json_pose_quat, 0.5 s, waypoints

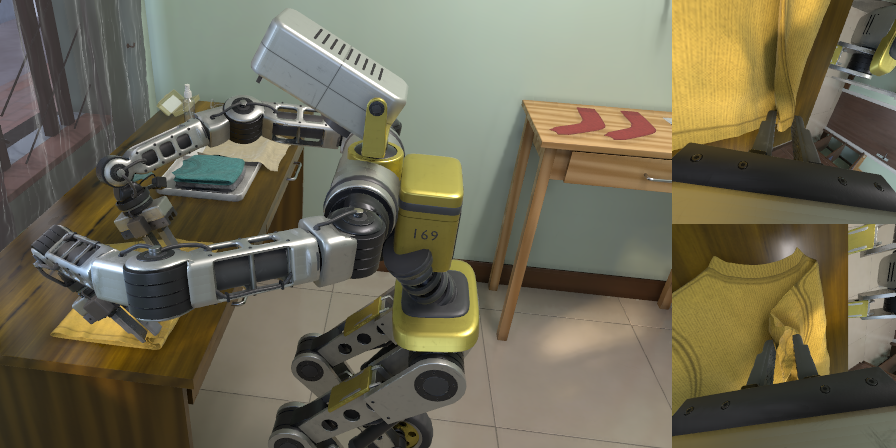R 452 26 780, -44 -1 -90, -90 -2 44, 24. L 399 256 779, -65 -2 -76, -76 -3 65, 22. Base. Camera -15 984 1484, 10 -85 -51, -99 -15 5
{"right": {"position": [0.452, 0.026, 0.780], "rotation": [0.162, 0.698, -0.679, -0.159], "gripper": 0.024}, "left": {"position": [0.399, 0.256, 0.779], "rotation": [0.247, 0.675, -0.653, -0.239], "gripper": 0.022}, "base": [0.000, 0.000, 0.000]}

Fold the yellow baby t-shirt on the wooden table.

{"right": {"position": [0.506, 0.028, 0.800], "rotation": [0.066, 0.716, -0.693, -0.063]}, "left": {"position": [0.447, 0.258, 0.800], "rotation": [0.128, 0.707, -0.684, -0.127]}}
